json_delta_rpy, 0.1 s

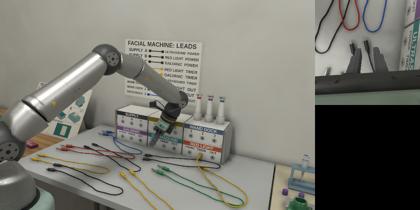R 624 -91 72, -13 43 -89, 96 28 0, 23. Base. Camera -277 -660 509, 82 51 -25, 53 -84 4

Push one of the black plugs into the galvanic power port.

{"arm": {"position": {"x": -1.5, "y": 4.5, "z": -3.5}, "rotation": {"roll": -0.1, "pitch": -0.1, "yaw": 2.7}}}
